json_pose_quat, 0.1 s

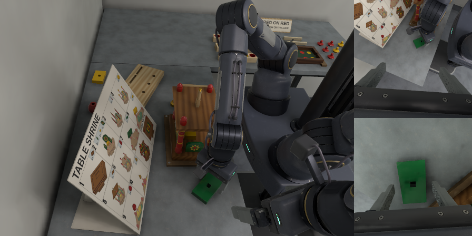R 327 182 841, 0 0 -100, 74 -68 0, 76. L 314 403 1145, 17 -50 -85, -95 -32 0, 110. Base. Camera 532 621 1587, -11 -69 -72, -99 6 10
{"right": {"position": [0.327, 0.182, 0.841], "rotation": [0.001, 0.916, 0.402, 0.001], "gripper": 0.076}, "left": {"position": [0.314, 0.403, 1.145], "rotation": [0.158, 0.782, -0.561, 0.222], "gripper": 0.110}, "base": [0.000, 0.000, 0.000]}

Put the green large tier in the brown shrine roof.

{"right": {"position": [0.327, 0.181, 0.821], "rotation": [0.000, 0.916, 0.402, 0.001]}}
